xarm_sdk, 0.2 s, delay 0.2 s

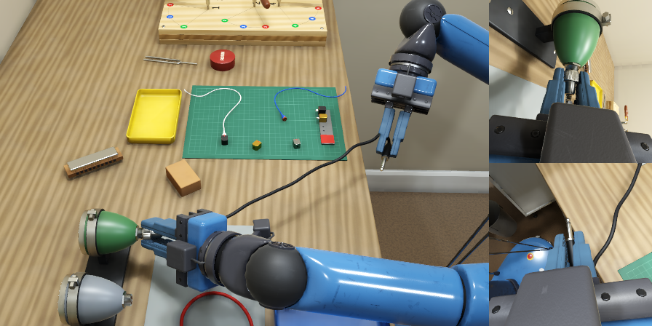R 327 -114 81, 30 70 -64, 92 -40 0, 11. L 700 42 72, 73 -59 -35, -5 -55 83, 18. Base. Camera 593 554 709, -3 -71 -70, -100 4 0
right.set_servo_cartesian([327.5, -114.3, 81.1, 179.9, -49.8, 66.6])
right.set_gripper_position(104)
left.set_servo_cartesian([700.4, 42.3, 72.0, 112.7, -25.5, 41.0])
left.set_gripper_position(163)
base.move(0.0, 0.0, 0.0)

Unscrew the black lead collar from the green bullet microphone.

right.set_servo_cartesian([326.6, -115.3, 81.4, 179.9, -49.9, 66.6])
right.set_gripper_position(0)
left.set_servo_cartesian([698.5, 42.2, 72.8, 97.7, -8.6, 45.7])
left.set_gripper_position(72)
base.move(0.0, -0.1, 0.0)
